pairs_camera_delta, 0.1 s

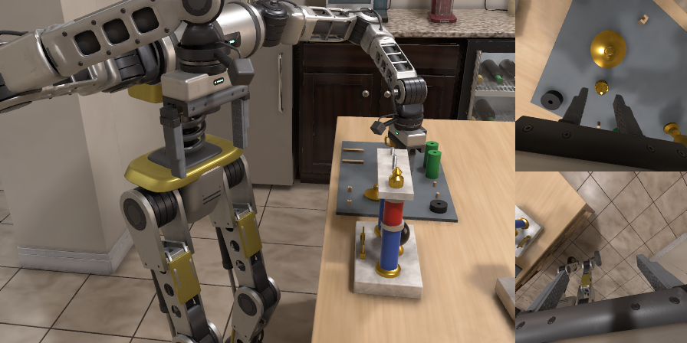R -65 -26 741, 3 90 44, -65 35 -68, 110. L 360 1 1330, 3 90 43, -17 -42 89, 42. Camera 668, -3 -90 -44

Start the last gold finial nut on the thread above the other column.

R: position x=+0 y=+0 z=+0 | L: position x=+2 y=+24 z=+12 rotation rx=+0.8 ry=+0.0 rz=+0.0
